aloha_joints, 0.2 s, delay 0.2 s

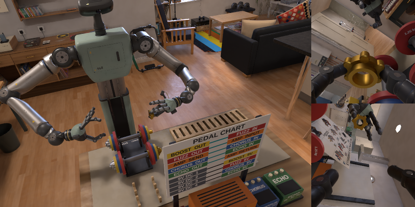R joints 27 72 -66 111 5 48 33, 437 -135 257, 17 98 9, -35 -3 94, 64, tips 0 -42 144, 23 103 129, 0 40 146, -23 98 133. L joints -3 46 0 111 -60 34 61, 443 146 261, 18 -98 -6, -49 -4 -87, 39, tips 0 30 144, 23 -83 143, 0 -27 146, -23 -77 145. Torso joints 839. Base. Camera 1319 -76 980, -78 22 -59, 33 94 -8
[-0.054, 0.802, -0.005, 1.940, -1.041, 0.593, 1.067, 0.31, 0.000, 0.030, 0.144, 0.023, -0.083, 0.143, 0.000, -0.027, 0.146, -0.023, -0.077, 0.145, 0.473, 1.248, -1.157, 1.935, 0.083, 0.835, 0.569, 0.51, 0.000, -0.042, 0.144, 0.023, 0.103, 0.129, 0.000, 0.040, 0.146, -0.023, 0.098, 0.133, 0.839, 0.000, 0.000, 0.000]

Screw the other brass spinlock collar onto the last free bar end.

[-0.181, 0.888, -0.013, 1.810, -1.051, 0.755, 0.813, 0.19, 0.000, 0.004, 0.135, 0.023, -0.084, 0.143, 0.000, 0.010, 0.130, -0.023, -0.077, 0.145, 0.361, 1.309, -1.155, 1.906, 0.116, 0.893, 0.804, 0.52, 0.000, -0.042, 0.144, 0.023, 0.102, 0.130, 0.000, 0.040, 0.147, -0.023, 0.102, 0.129, 0.839, 0.000, 0.000, 0.000]
